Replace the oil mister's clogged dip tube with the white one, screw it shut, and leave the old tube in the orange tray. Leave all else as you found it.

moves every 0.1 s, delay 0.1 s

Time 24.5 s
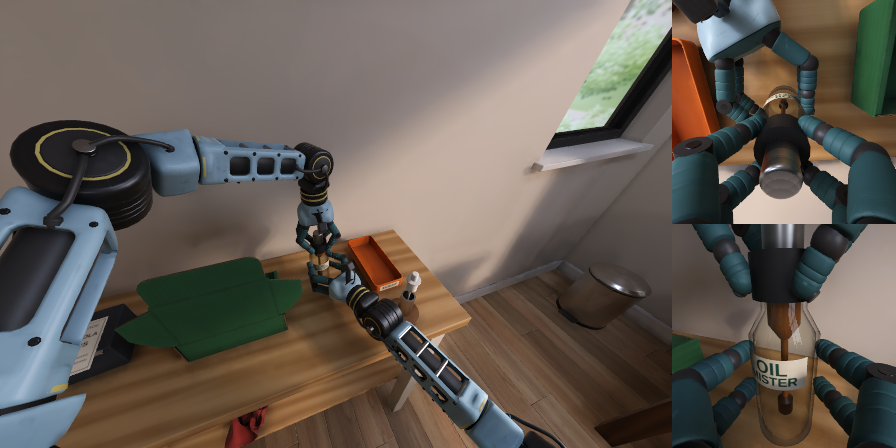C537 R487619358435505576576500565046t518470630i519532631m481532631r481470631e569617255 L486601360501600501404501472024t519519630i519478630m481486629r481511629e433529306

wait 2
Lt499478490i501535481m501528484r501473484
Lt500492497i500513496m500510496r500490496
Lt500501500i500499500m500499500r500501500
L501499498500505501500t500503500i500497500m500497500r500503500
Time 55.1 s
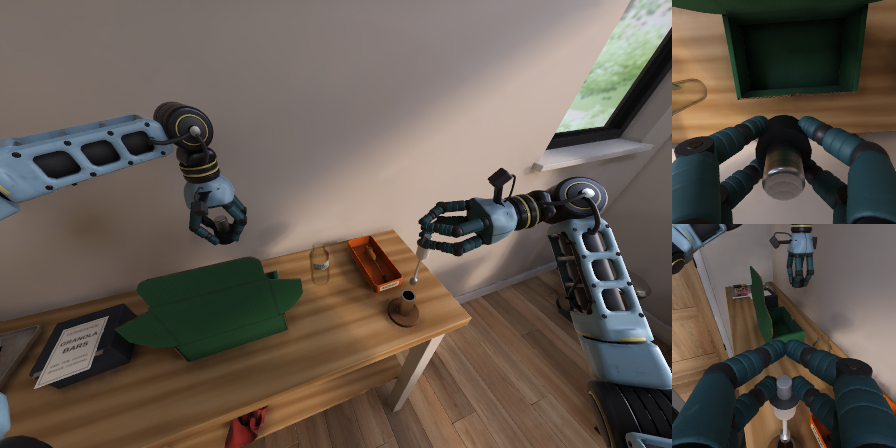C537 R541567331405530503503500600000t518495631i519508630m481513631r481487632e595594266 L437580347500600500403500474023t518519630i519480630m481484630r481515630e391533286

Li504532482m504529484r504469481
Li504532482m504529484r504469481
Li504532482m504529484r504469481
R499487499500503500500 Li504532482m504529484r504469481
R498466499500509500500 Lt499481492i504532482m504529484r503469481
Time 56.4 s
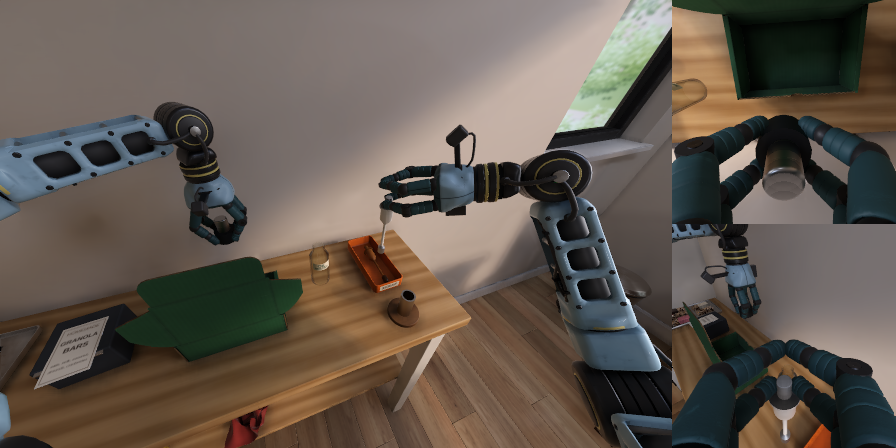C537 R520553344414531541543501590000t518495631i519508630m481513631r481487632e591590272 L437581347500600500403500474023t519519630i519480630m481484630r481515630e391533286

R423510532502527501500e451498524 Li503532482m504529484r503469481
R424511531502525501500e444497523 Li503532482m504529484r503469481
R437512526502521501500 Li503532482m504529484r503469481
R458512516 Li503532482m504529484r503469481
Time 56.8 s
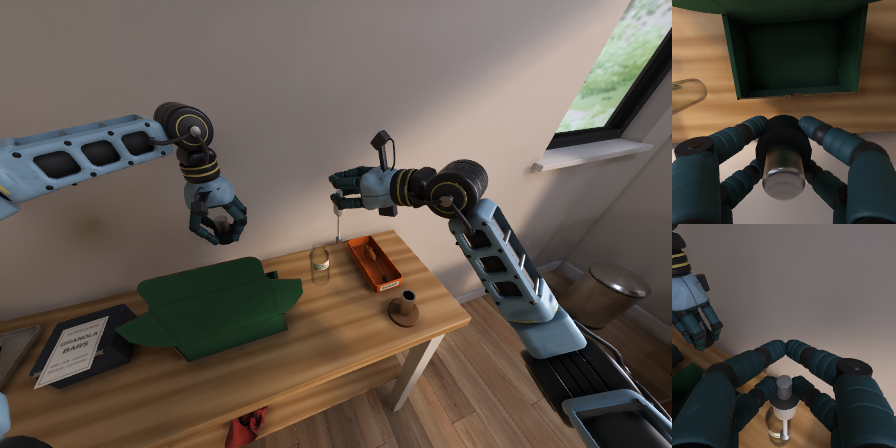C537 R497557355429530564567501574000t518495631i519508630m481513631r481487632e577590279 L437580347500600500403500474023t519519630i519480630m481484630r481515630e391533286

R479510506501509500500 Li503532482m504529484r503469481
Li503532482m504529484r503469481
Li503532482m504529484r503469481
Li503532482m504529484r503469481
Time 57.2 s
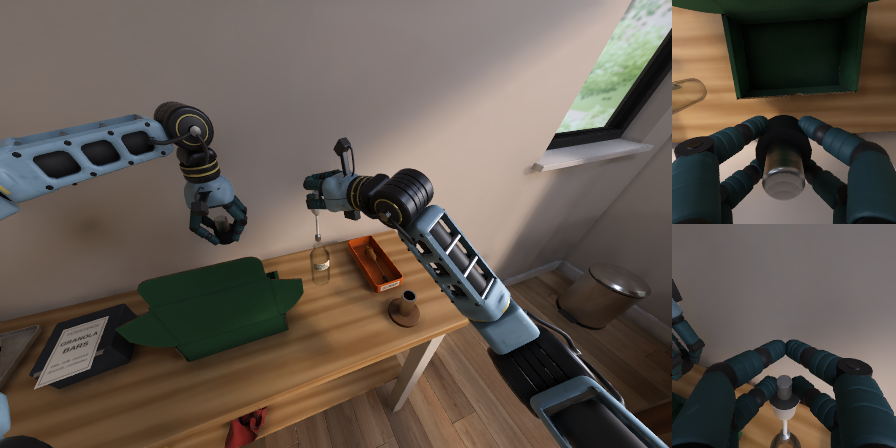C537 R487560360438530572576500565000t518495631i519508630m481513631r481487632e569590281 L438580347500600500403500474023t519519630i519480630m481484630r481515630e392533285

R500501499t500501499 Li503532482m504529484r503469481
Li503532482m504529484r503469481
Li503532482m504529484r503469481
Li503532482m504529484r503469481
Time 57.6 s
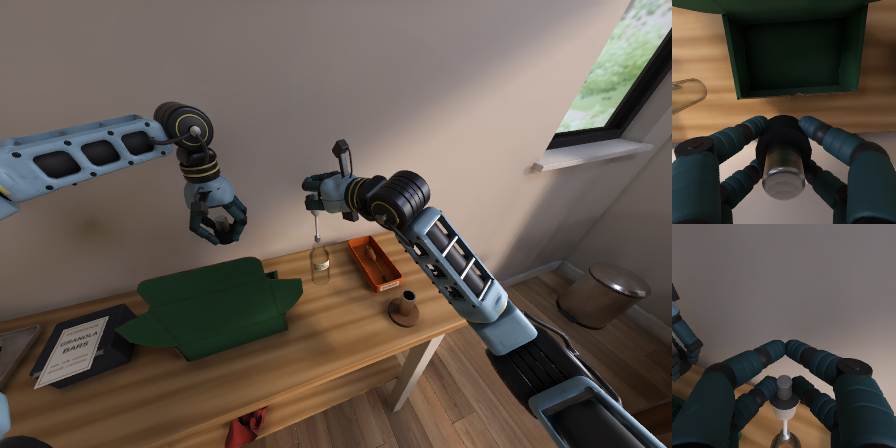C537 R486560360438530573576500565000t518494630i519508630m481513631r481487632e568590281 L438580347500600500403500474023t519519630i519480630m481484630r481515630e392533285

Li503532482m504529484r503469481
R502499499 Li503532482m504529484r503469481
Li503532482m504529484r503469481
Li503532482m504529484r503469481
Li503532482m504529484r503469481
Li503532482m504529484r503469481
Rt500502500 Li503532482m504529484r503469481
Li503532482m504529484r503469481
R501500498t500502499 Li503532482m504529484r503469481
R501502498t500503499i500496499 Li503532482m504529484r503469481
R501506498 Li503532482m504529484r503469481
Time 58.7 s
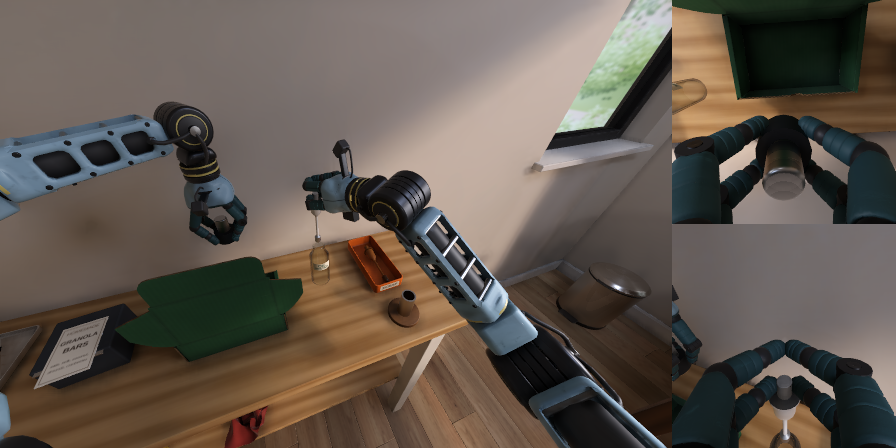C537 R486560360438530573576500565000t518495631i519508630m481513631r481487632e568590281 L437580347500600500403500474023t519519630i519480630m481484630r481515630e392533285

R501513498 Li503532482m504529484r503469481
R501522499t500502499i500497499 Li503532482m504529484r503469481
R501533499 Li503532482m504529484r503469481
R501543499 Li503532482m504529484r503469481
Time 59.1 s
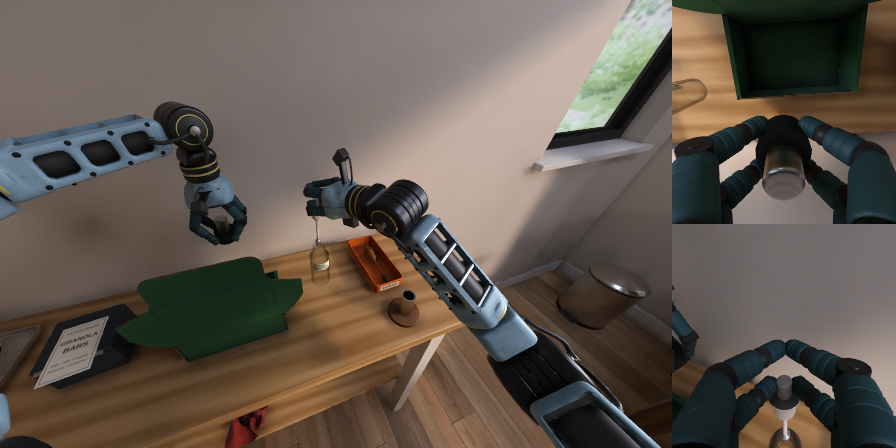C537 R486565360438530573576500565000t518495631i519508631m481513631r481487632e569592280 L438580347500600500403500474023t519519630i519480630m481484630r481515630e392533285

R501548499 Li503532482m504529484r503469481
R501550498e503524482 Li503532482m504529484r503469481
R501545498e501521483 Li503532482m504529484r503469481
R501540498e500518485 Li503532482m504529484r503469481
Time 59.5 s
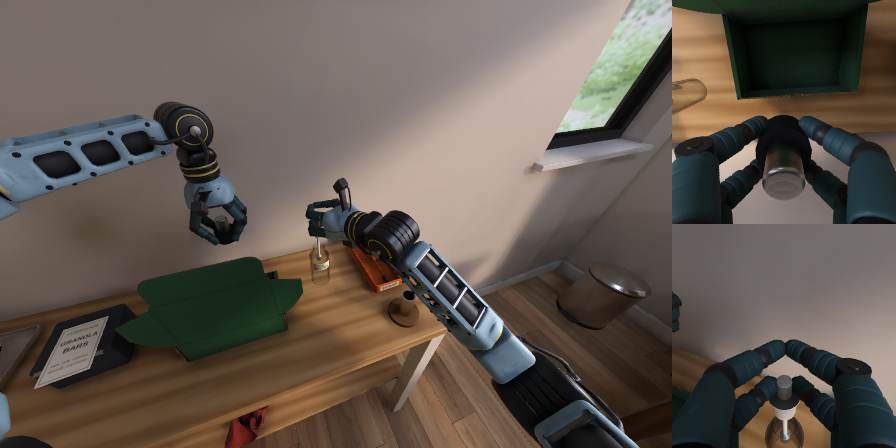C537 R486579360438530573576500565000t518495631i519508631m481513631r481487632e571599275 L437580347500600500403500474023t519519630i519480630m481484630r481515630e391533285

R501534498 Li503532482m504529484r503469481
R501529499 Li503532482m504529484r503469481
R501523499 Li503532482m504529484r503469481
R500518499 Li503532482m504529484r503469481
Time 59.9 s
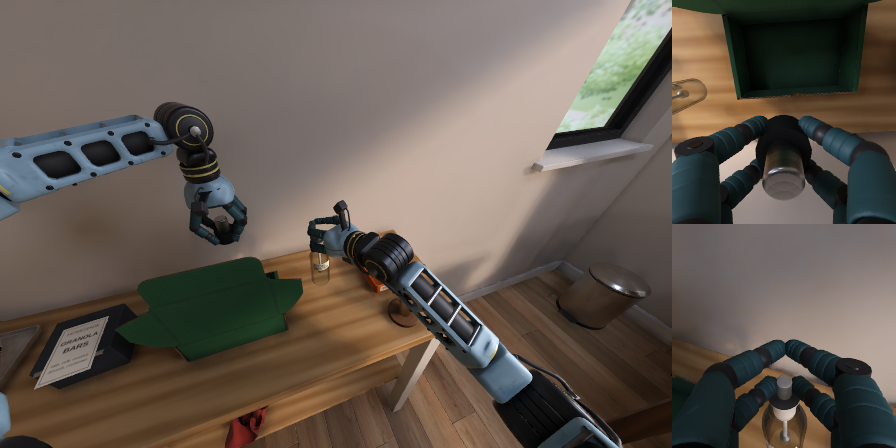C537 R486590360438530573576500565000t518495631i519508631m481513631r481487632e571604271 L437581347500600500403500474023t519519630i519480630m481484630r481515630e391533286

R500513498 Li503532482m504529484r503469481
Li503532482m504529484r503469481
R501503499 Li503532482m504529484r503469481
Li503532482m504529484r503469481
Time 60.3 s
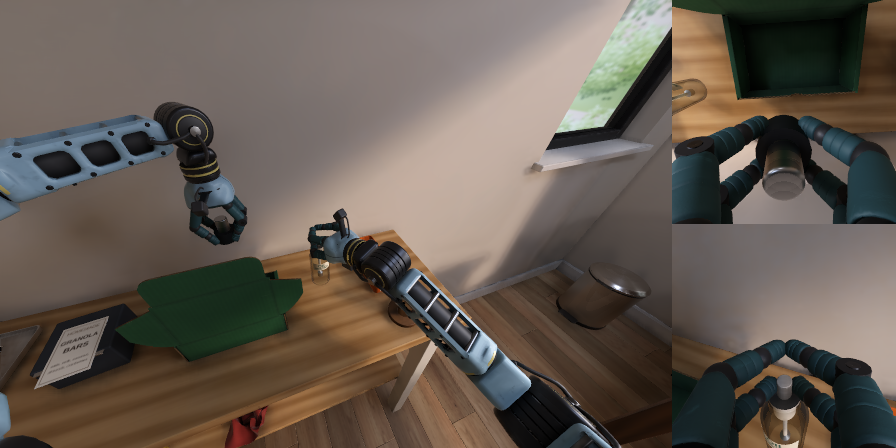C537 R486594360438529573576500565000t518495631i519508631m481513631r481488632e571606269 L437580347500600500403500474023t519519630i519480630m481484630r481515630e391533286

Li503532482m504529484r503469481
Li503532482m504529484r503469481
Li503532482m504529484r503469481
Li503532482m504529484r503469481
Rt500501499m500494498r500506498 Li503532482m504529484r503469481
Rt500493501i500506500m500502499r500498499 Li503532482m504529484r503469481
Rt500477502i500521502m500516501r500483501 Li503532482m504529484r503469481
Rt500467501i500531501m500526500r500474500 Li503532482m504529484r503469481
